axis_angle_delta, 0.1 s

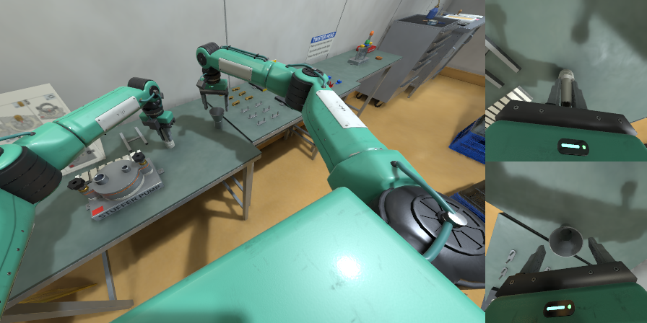R 771 -250 110, 0 0 -100, 59 80 0, 88. L 741 0 54, 0 0 -100, -59 -81 0, 20. Base. Camera 125 -38 524, 56 -30 -77, -48 -88 0

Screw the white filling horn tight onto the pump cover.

right position: 0.0 0.0 0.0
left position: -0.2 1.9 2.2; rotation: 0.02 0.01 1.00 4.0; gripper: 0.0
base: 0.0 0.0 0.0
